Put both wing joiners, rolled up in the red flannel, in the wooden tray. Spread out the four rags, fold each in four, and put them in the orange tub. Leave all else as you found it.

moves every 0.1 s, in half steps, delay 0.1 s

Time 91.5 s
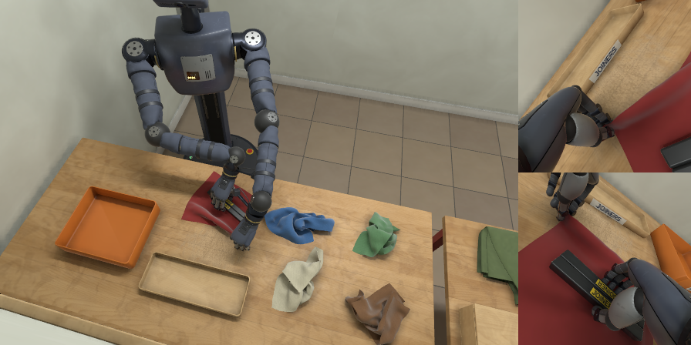C558 R463800398500600500444500417036t516527624i521579625m504576625r488574622l472574610e400743442 L478798356500600500564500576000t514463626i521449626m504450626r487453621l472451609e504735449

R500498500t501525491i500486498m500489498l500499500
Rl500498500
Ri500486498
Rt501525491m501490497
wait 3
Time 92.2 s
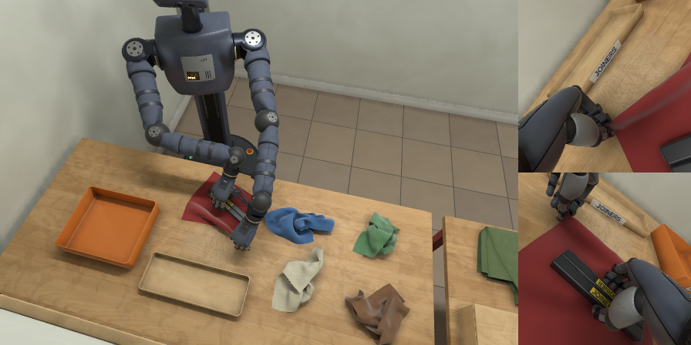C558 R463800398500600500444500417034t517528624i521578625m504575626r487573622l473573609e400743442 L478798356500600500564500576000t514463626i521449626m504450626r487453621l472451609e504735449

hold
hold
hold
hold
hold
hold
R500498500
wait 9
Lt502480493
hold
hold
hold
hold
hold
hold
R498492500 L500496502
R498488500500498500500 L502492504500498500500
R500490502500496500500 L505488506
R502496502500492500500 L503484506500496500500
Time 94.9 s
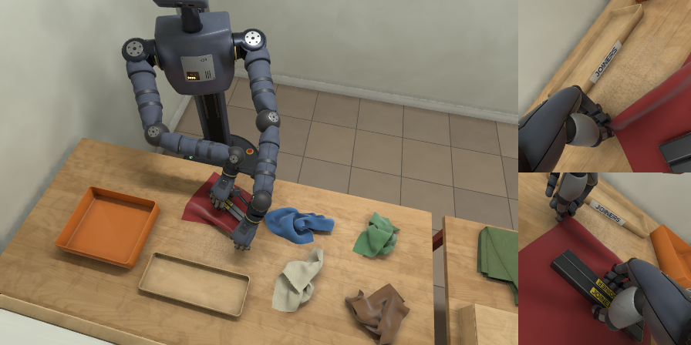C558 R463799398500600500445500417034t517528624i521578625m504575626r487573622l473573609e399742442 L479798356500600500564500577000t514463626i521449626m504450626r487453621l472451609e506735450

R500498502500490500500 L503484506
R498498500498492500500 L503484508500496500500
R498498500498492500500 L503482508500496500500
R500498502500490500500 L505482508500496500500
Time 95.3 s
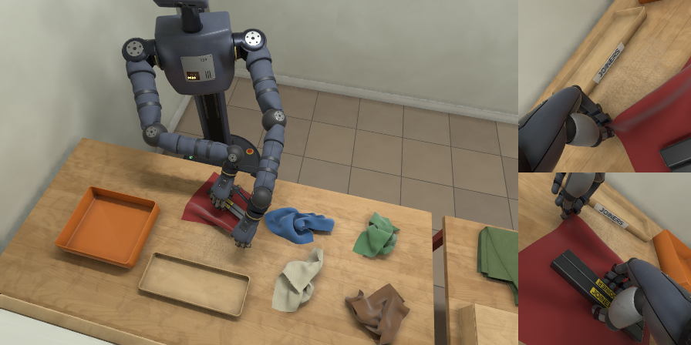C558 R463799398500600500450500413034t517528624i521578625m504575626r487573622l473573609e398742441 L479795357500600500562500579000t514463626i521449626m504450626r487453621l472451609e512735451

R500498504500490500500 L505484508500496500500
R500500502500490500500 L505484510500496500500
R500500502500490500500 L503484510500496500500
R498498502500492500500 L505486510500494500500
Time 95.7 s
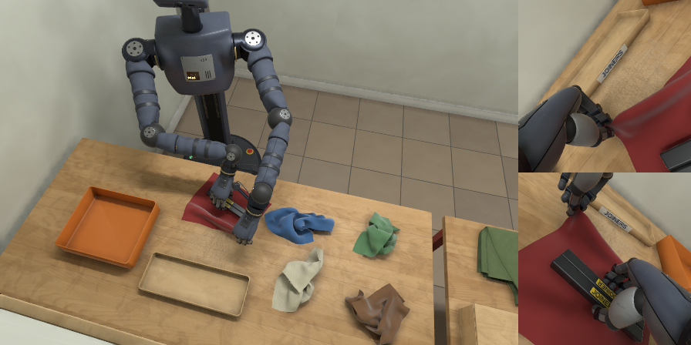C558 R463799399500600500456500410034t517528624i521578625m504575626r487573622l473573609e396742441 L480791359500600500559500580000t514463626i521449626m504450626r487453621l472451609e517735453

R500500502500492500500 L505486510e522492504
R500502500500494500500 L505488508500496500500
R500506500 L503488506
R500508500 L502494504500498500500
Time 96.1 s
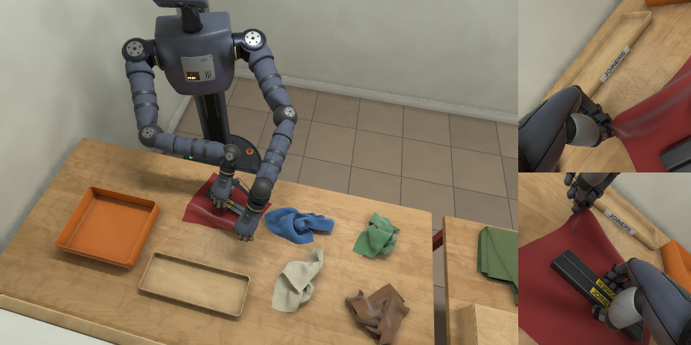C558 R463799399500600500462500408034t517528624i521578625m504575626r487573622l473573609e394742440 L481788361500600500557500582000t514463626i521449626m504450626r487453621l472451609e522734454

L500496502
Rt501526491
hold
hold
hold
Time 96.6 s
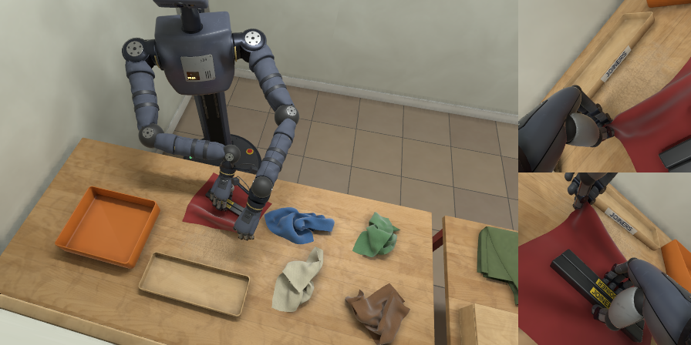C558 R463800399500600500462500408034t517527624i521578625m504575625r487573622l473573609e394743441 L481787361500600500556500583000t514463626i521449626m504450626r487453621l472451609e523734455

hold
hold
R500502502
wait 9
Rr501496499
hold
hold
hold
Rr500497499
hold
hold
hold
hold
hold
hold
hold
Rr500497500
hold
hold
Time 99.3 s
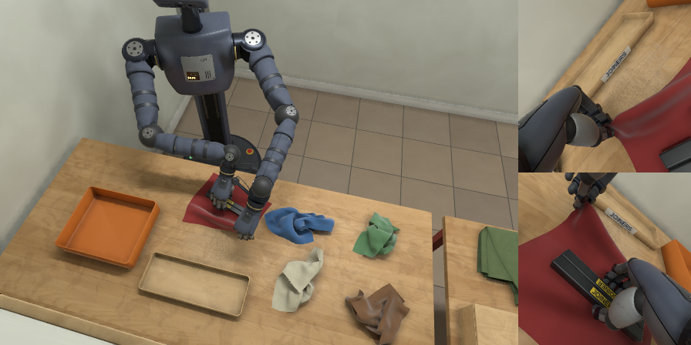C558 R463800399500600500462499408034t517528624i521578625m504575625r488573622l473573609e394743441 L481787361500600500556500583000t514463626i521449626m504450626r487453621l472451609e523734455

Rr501496499
hold
L500500502
R498502502502496500500 L500500504500496502500
R496502502502492500500 L501502508500492502500
R492502505500490500500 L503502512500488500500
R487502507500488500500r500497500 L503502514500488500500
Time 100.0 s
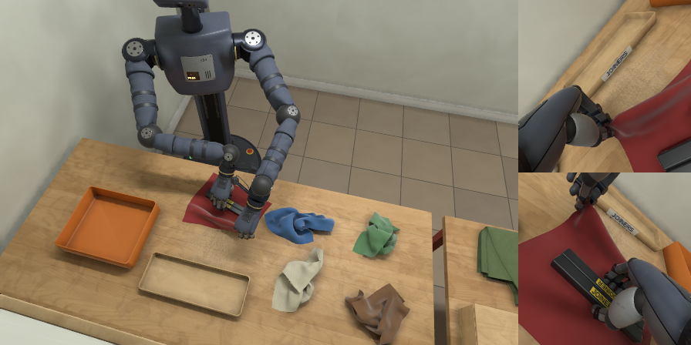C558 R463800399500600500465500406034t518528624i521578625m504575625r488573622l473573609e393743441 L481788362500600500552500585000t514463626i521449626m504450626r487453621l472451609e524734455

R485502507500486500500e469494493 L499504514500486500500
R483502508502484500500t500526490 L499508516500486500500
R483502508502484500500r500496499 L497510516500486500500
R481502508500486500500 L499510516500486500500
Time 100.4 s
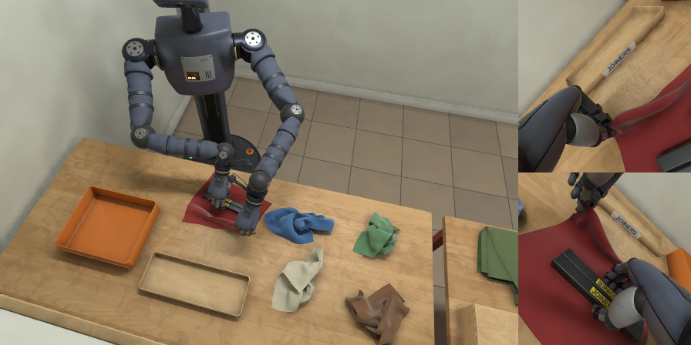C558 R460800401500600500476500403034t518528624i521578625m504575625r488573622l473573609e387742439 L482789366500600500543500590000t514463626i521449626m504450626r487453621l472451609e528735458

R483502508500486500500 L497510516500486500500
R483502510502484500500t500526491i500485498m500489498r500496499l500499500 L497510516500486500500
R483502510502484500500 L497510516500484500500
R481502510500486500500l500499500 L497510516500484500500e511500507
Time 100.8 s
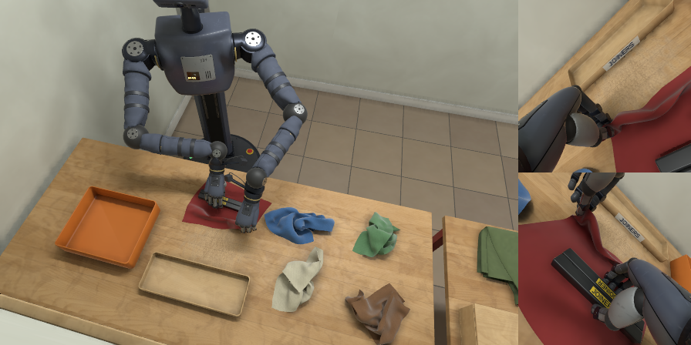C558 R456800403500600500486500401034t518528624i521579625m504575625r488572622l473572609e380742439 L481791369500600499533501594000t514463626i521449626m504450626r487453621l472451609e531737460

R481502508500486500500 L498512518502486500500
R483502508500484500500 L500510518502486500500
R483502508502484500500 L500512518500486500500
R483502508502486500500 L498510518500486500500
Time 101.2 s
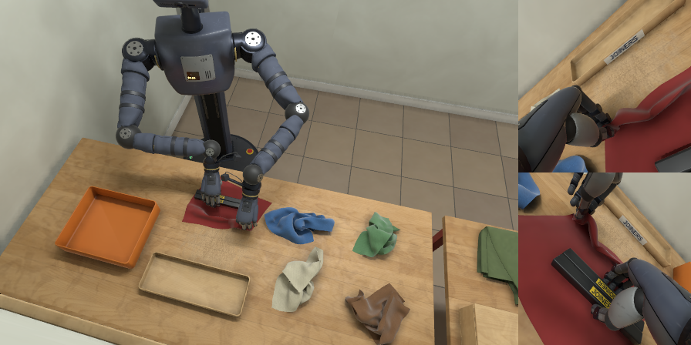C558 R453800404500600500497500400034t518528624i521578625m503575626r488572622l473572609e374741439 L481793373500600500523500597000t514463626i521449626m504450626r487453621l472451609e533737462

R483502508500486500500 L496510518500486500500
R483502510500484500500 L496510518500486500500
R483502508500486502500 L498512520502484500500
R483502508500486500500 L498510520500484500500
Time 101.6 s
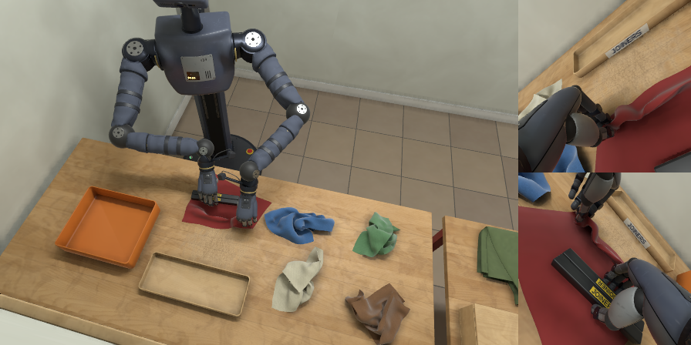C558 R449800406500600500508500400034t518528624i521578625m503575626r488572622l473572609e367740439 L480796377499600500512500599000t514463626i521449626m504450626r487453621l472451609e535740464

R483502508502484500500e470488501 L498510518500486498500
R483502508502484500500 L496512520500486498500
R483502508500486500500 L494512521500486500500
R483502508500486500500 L496510520500486500500
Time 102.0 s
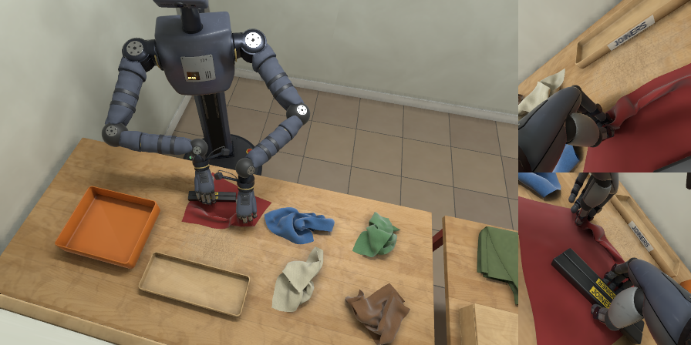C558 R446800408500600500519500402034t518528624i521578625m503575626r488572622l473572609e362738439 L480798382500600500501500600000t514462626i521449626m504450626r487453621l472451609e535742465

R485502507500486500500 L496508518500486500500
R486502505500488500500 L495506516500488500500
R488502505502490500500m501490497 L497504514500492500500
R490502503 L497502512502494500500
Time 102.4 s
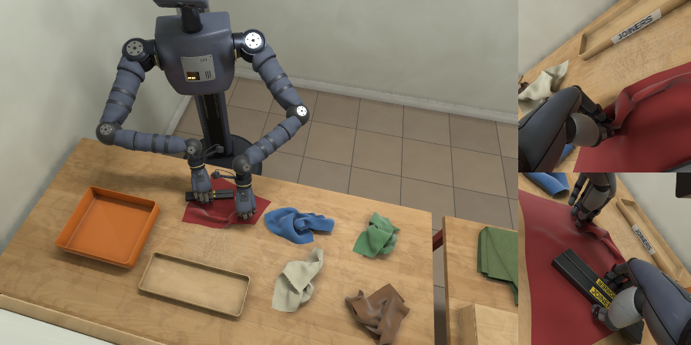C558 R443800409500600500528500404034t518528624i521578625m503575626r488572622l473572609e356738440 L479799385500600499491501600000t514462626i521449626m504450626r487453621l472451609e535744466

R494502503500496502500 L499502508502496500500e502494498
hold
hold
L500500500
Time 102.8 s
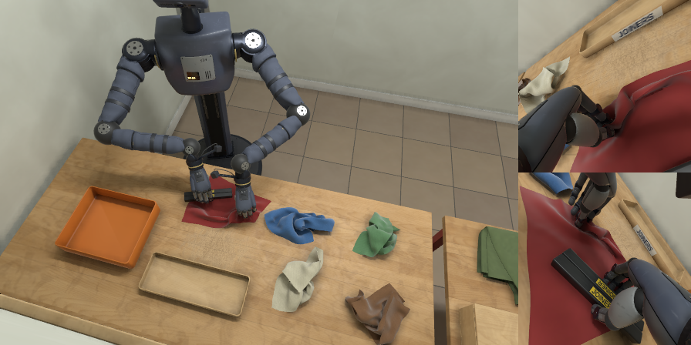C558 R442800409499600500531500405034t518527624i521578625m504575626r488572622l473572609e355737441 L479800387500600500489500599000t514462626i521449626m504450626r487453621l472451609e535744466

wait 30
Rm500490498
Rt501526491
hold
hold
hold
hold
hold
hold
hold
hold
hold
hold
R502490500 L502498496500504500500
R504478498502504500500t500526490 L503494494500508500500
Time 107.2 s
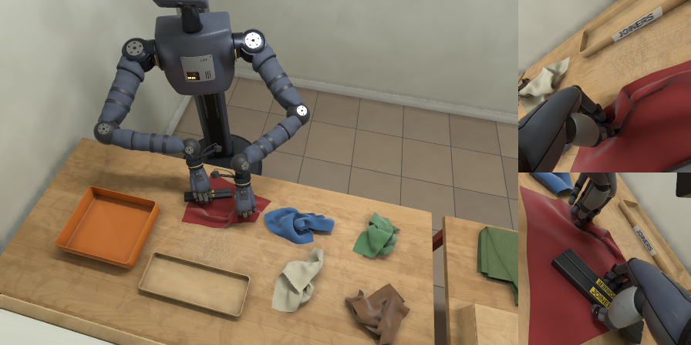C558 R442800409499600500531500405034t519527624i521578625m503575626r488572622l473572609e355737441 L479800387500600500489500599000t514462626i521449626m504450626r487453621l472451609e536744466

R511478493500510498500 L505490492500512500500
R519484492500514498500 L507486491500514500500
R525492492500516500500 L509486489500516500500
R527496490500518500500 L509486489500516500500
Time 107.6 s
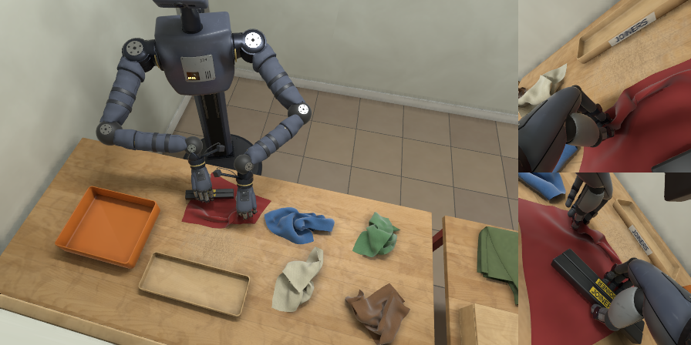C558 R445797408500600501523501403034t519528624i521578625m503575626r488572622l473571609e357736440 L480797385500600500499500600000t514462626i521449626m504450626r487453621l472451609e537742466

R525498490500520500500e543502492 L507486489500516500500
R525498490498520500500e543500492 L507486489500518500500
R525498490498520500500 L507488487500518500500
R525498490500518500500 L506490481498516500500
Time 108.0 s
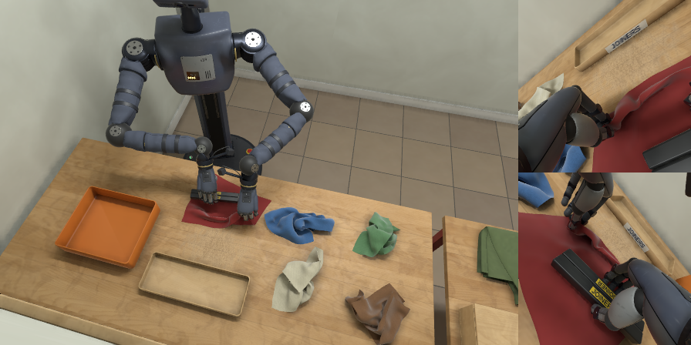C558 R450797406500600500509500400034t519528624i521578625m503575626r488572622l473571609e366737438 L481795382500600500512500599000t514463626i521449626m504450626r487453621l472451609e538739466

R525496490500518500500 L508492473498516500500
R523498490500520500500 L507496469500518500500
R523498490500520500500 L507498467500518500500
R525498490500518500500 L507498465500516500500
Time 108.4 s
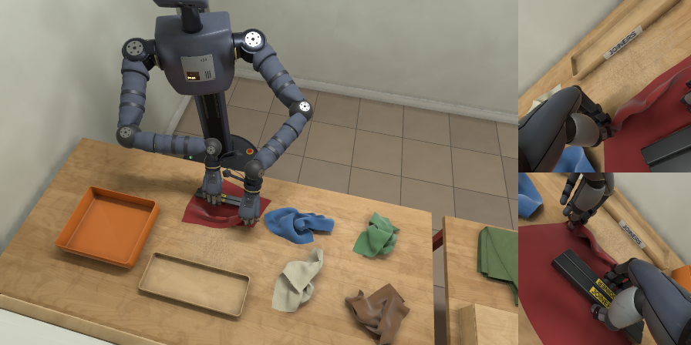C558 R456796403500600501494501400034t519528624i521578625m503575626r488572622l473571609e375739438 L483793376500600500524500597000t514463626i521449626m504450626r487453621l472451609e537737465

R525498492500518500500t500526491 L507498465500516500500
R525498492500520500500 L507500465498518500500
R525498490498518500500 L507504467498518500500
R525500490498518500500 L503510468500516500500
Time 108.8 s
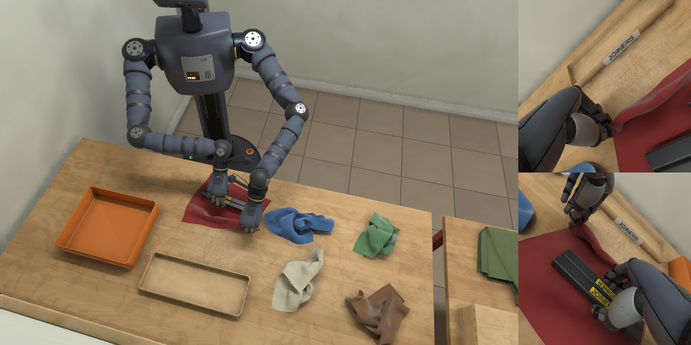C558 R461796401500600501480501402034t518528624i521578625m503575626r488572622l473571609e385740438 L485794369500600500537500593000t514463626i521449626m504450626r487453621l472451609e533736461

R521504492500516500500 L500516472500514500500
R515510493500514500500 L498520476500514500500
R508516495 L498518482498510500500
R504518500 L497512486498508500500
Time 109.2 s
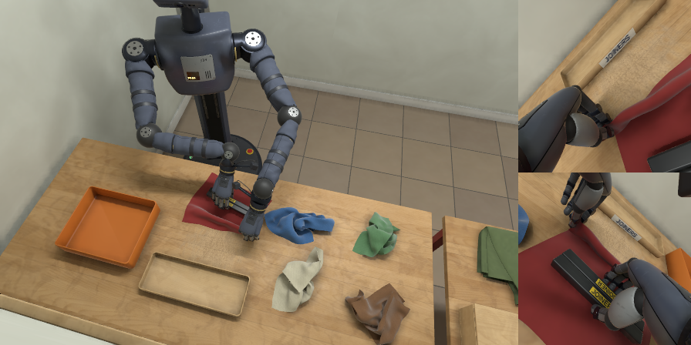C558 R465798399500600501470501405034t518527624i521578625m503575626r488572622l473571609e393741440 L485797363500600500546500589000t514463626i521449626m504450626r487453621l472451609e526737457

R500512502 L497506494
hold
hold
hold
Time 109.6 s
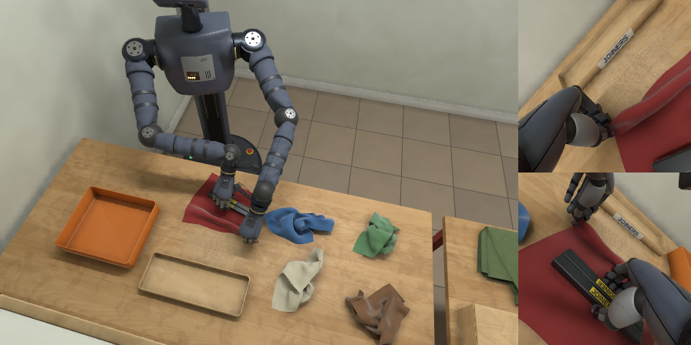C558 R465800400500600500470500405034t518527624i521578625m503575626r488572622l473571609e394742440 L484798362500600500549500587000t514463626i521449626m504450626r487453621l472451609e523738456

hold
R495500494 L502504496
R495500490e498492496 L503508494502500500500
hold
hold
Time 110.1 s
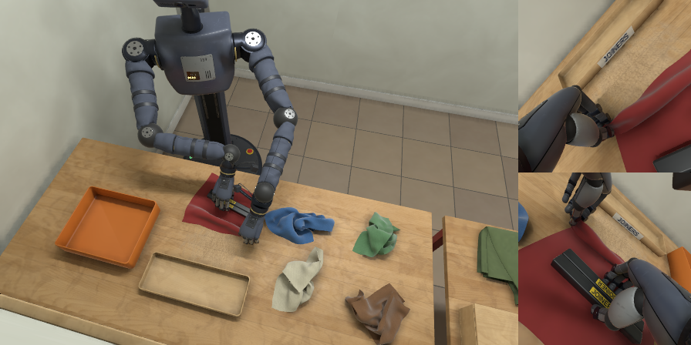C558 R465800399500600500470500405034t518527624i521578625m503575626r488572622l473571609e394741440 L485799361500600500549500587000t514463626i521449626m504450626r487453621l472451609e521738456

hold
hold
L500500500
Rt499517496i500491499m500494499r500498500 Lt502481493i499510496m500504497r500499501l500499500
Rt500503500i500499500m500499500r500499500 Lt502490496i500503499m500498499r500493501l499494501
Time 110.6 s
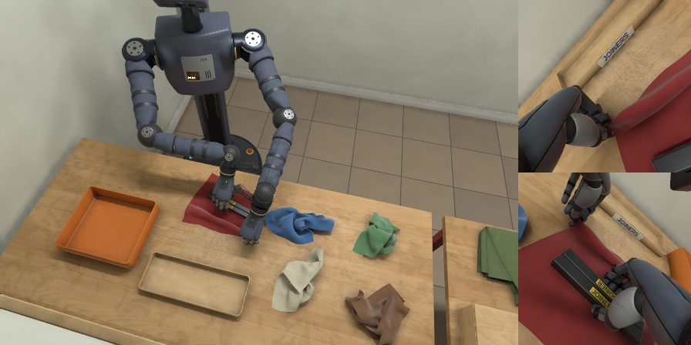C558 R465800398500600500470500405034t518527624i521578625m503575626r488572622l473571609e394741440 L485799361500600500549500587000t514463626i521449626m504450626r487453621l472451609e521738456

Rt500499500i500501500m500501500r500501500l500501500 Lt501502498i500492500m500489499r500490500l499487501
Rt500498499i500503500m500503500r500503500l500503500 Lt501508499i500488501m501487500r500487500l500485500
Rt500497499i500504500m500504500r500504500l500505500 Lt501509500i500485500m500488500r500492499l500491500
Rt500497500i500504500m500504500r500504500l500505500 Lt500507500i500491499m500494500r500492500l501494499
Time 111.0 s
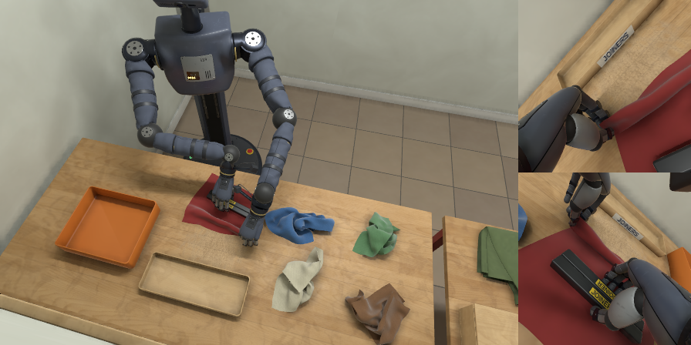C558 R465800398500600500470501405039t518524624i521580625m503576626r487573622l473573609e394741440 L485799361500600500549500587007t515464624i521444626m504441625r487443622l472439610e521738456

Rt500495500i500502500m500501500r500503500l500505500 Li500497499m500498500
Rt498494501i500498500
Rt498495500i500495500m501498499l500502500 Li500501500l500499500
Rt498497500i500495500
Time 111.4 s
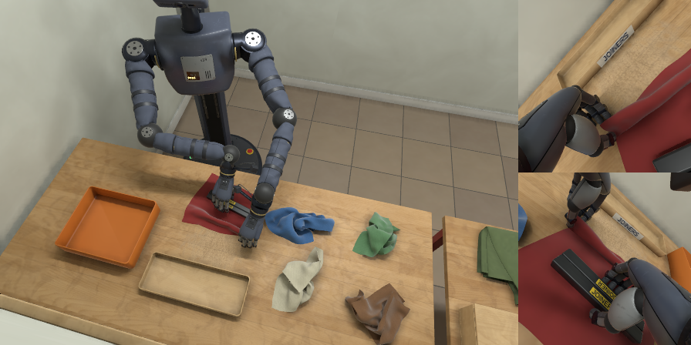C558 R465800398500600501470501405046t518519624i521583626m503579626r487577622l473579609e394741440 L485799361500600500549500587021t515471624i521435625m504435625r487436622l473434609e521738455

Rt498499500
Ri500497500
hold
hold
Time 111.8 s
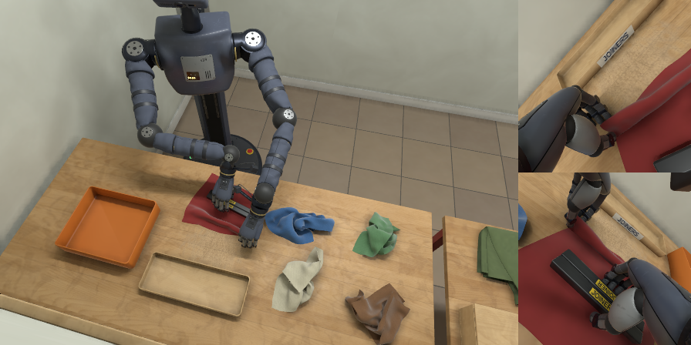C558 R465800398500600501470501405046t515517624i521578626m504578625r487577622l473579609e394741440 L485799361500600500549500587021t515471624i521436625m504435625r487435622l472433609e521738455

Ri500498500
R500494500 L500492500
R500478500 L500474500
R498462502498500500500 L500458500
R498458502i501499499 L500452500
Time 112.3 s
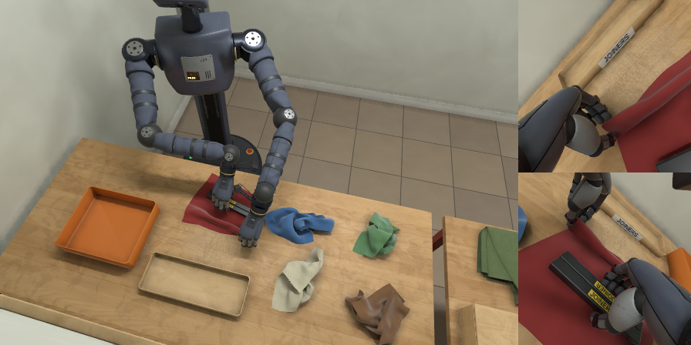C558 R465798398500600501470501405046t515517624i521577626m504578625r487577622l473579609e394740440 L485797361500600501549500587021t515471624i521436625m504435625r487435622l472433609e522737455

R500464500 L498460502
R500482500i500501500 L498478500e508484497
L500494500
R500500500
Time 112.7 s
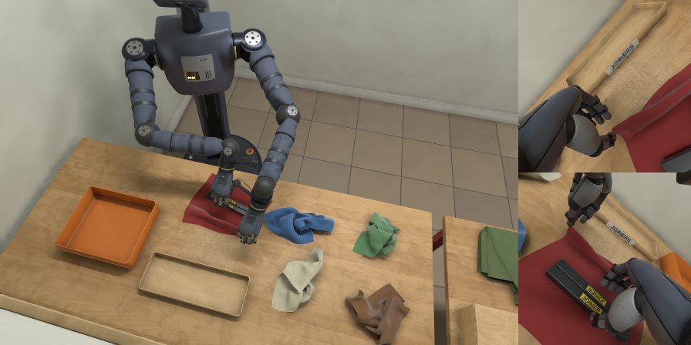C558 R465791398500600500470500405045t515517624i521576625m504578625r487577622l473579609e393738438 L485789361500600500549500587021t515471624i521436625m504435625r487435622l472433609e524733455

hold
R500498502500498500500t500494500i500506500m500506500r500507500l500504500 L500500504500502500500t500507500i500492500m500493500r500492500l500492500
R497498506500492500500 L505498510500510500500t500516500i500484500m500484500r500485500l500485500
R491496513500484500500r500505500l500504500 L510496517500518500500t500517500i500483500m500483500l500483500
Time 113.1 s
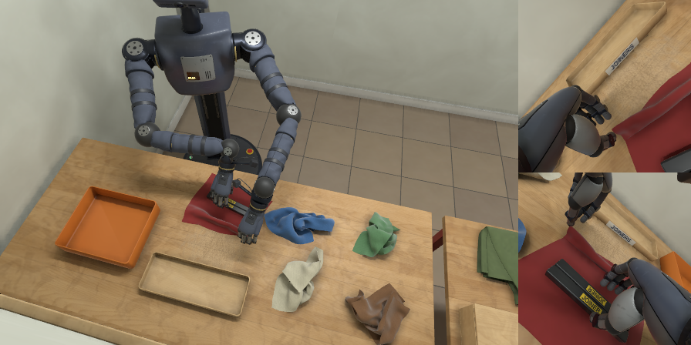C558 R465791399500600500470500405048t515516625i521578625m504579625r487579622l473580609e393738438 L485789361500600500549500587024t515473624i521434625m504434625r487434622l472431609e525733455

R488496519500478500500l500503500e465492493 L512496525500524500500r500488500
R488494521500474500500t500499500 L513494529500528500500i500495500
R486494523500472500500 L515494533500532500500
R486494525502472500500 L517494533500534500500
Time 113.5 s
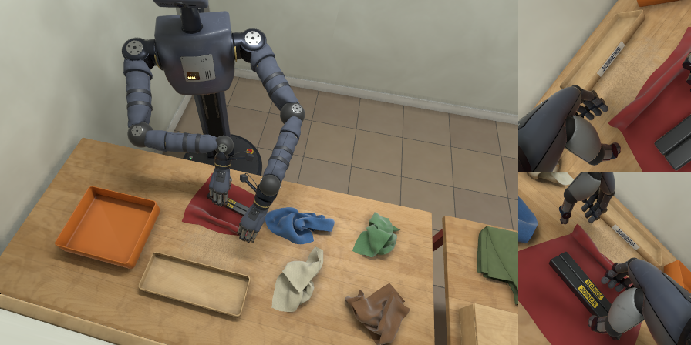C558 R463790402500600500485500401057t515511624i521583625m504583625r487584622l473585609e386737437 L487788366500600500563500578057t515489624i521417625m504417625r487417622l472415609e529734458

R486494525502472500500 L515494533500534500500
R486494523500472500500 L517494533500532500500
R484496523500472500500 L517494535500532500500
R484494525500470500500 L517492535502534500500
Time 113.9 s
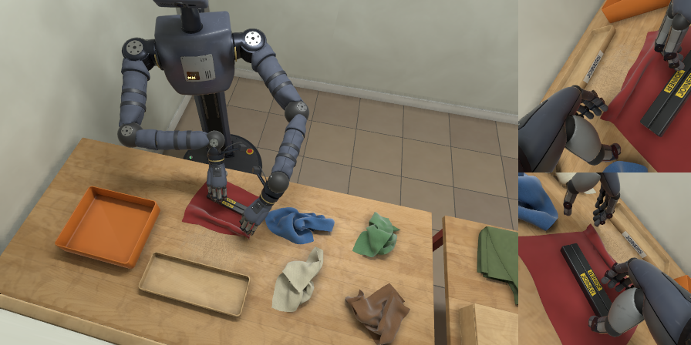C558 R460789407500600500506500400057t515511625i521583625m504583625r487584622l473586609e377736437 L491787373501600499580500560058t515489624i521417625m504417625r487416622l472415609e533735461

R486494525500470500500e460488500 L515492533502534500500
R486494523502472500500e464484499 L515494533500532500500
R486496523502472500500 L515496533500532502500
R488498523500472500500 L513498533502534502500
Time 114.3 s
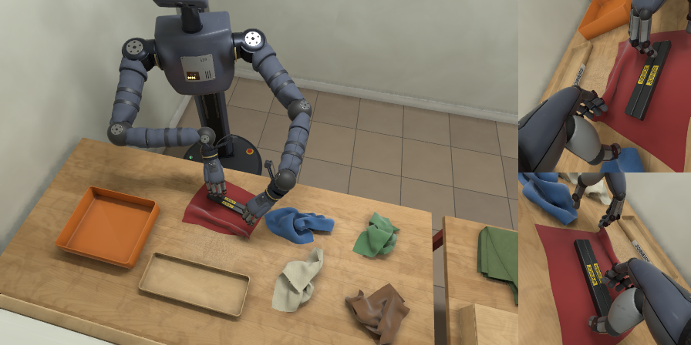C558 R456788412500600500528500404057t515511624i521583625m504583625r487584622l473586609e368734437 L494786380501600499592500538058t515489624i521417625m504417625r487416622l472415609e536735463

R490502523500472500500 L509504533502534500500
R494506521500472500500 L505510532500532500500
R496508520502470500500 L503514532500532500500
R496510522502470500500 L505514532502532500500
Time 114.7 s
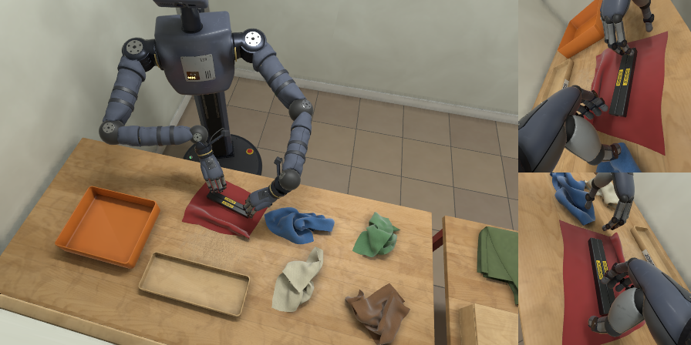C558 R454788417500600500547500412057t515511625i521583625m504583625r487584622l473586609e361733438 L496787387500600499599500514058t515489624i521417625m504417625r487416622l472415609e537735464

R494510523500472500500 L505512530502532498500e500494498
R496510522500472500500 L503512530500534500500
R496508520500472500500e480488502 L503512532500534500500
R496508520500472500500 L503514534502532500500
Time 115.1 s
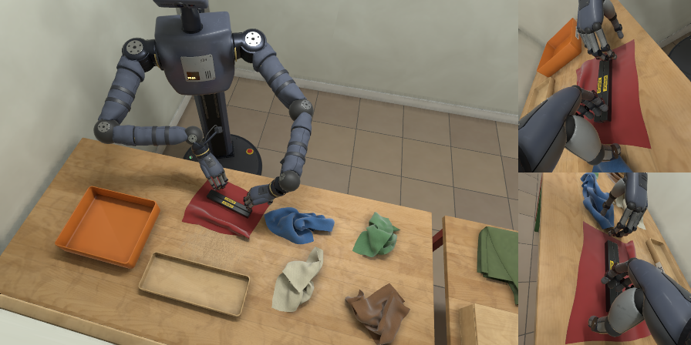C558 R453790422500600500565500424057t515511625i521583625m504583625r487584622l473586609e357732439 L497789394500600499599500489058t515489624i521417625m504417625r487416622l472415609e537735464

R496508520500470500500 L503514532502532500500
R496508520502472500500 L503512530500532500500
R496508518502476500500 L502510528500528500500
R497506516500480500500 L502508524500524500500
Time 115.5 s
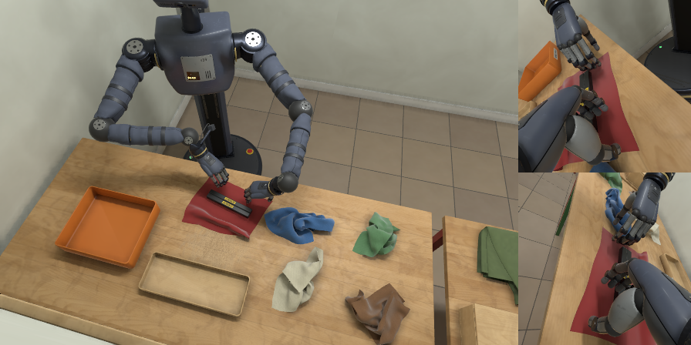C558 R453792427499600500580501440057t515511625i521583625m504583625r487584622l473586609e353730439 L498792401500600500594500465058t515489624i521417625m504417625r487416622l472415609e537737464

R497504512500484498500 L502508518500518500500
R499504508500488498500 L501506512502512500500
L501502506502506500500
hold
